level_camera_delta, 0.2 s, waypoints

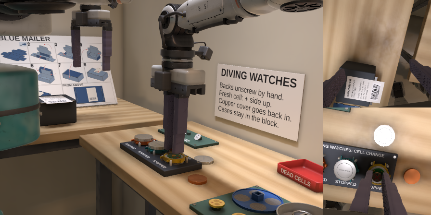R 33 227 705, 0 100 0, 55 0 -84, 19. L -218 97 1093, 0 100 0, 78 0 -62, 128. Base. Camera 277, 1 20 98, 100 -3 0

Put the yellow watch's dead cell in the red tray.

R506495498500500500499 B500500500
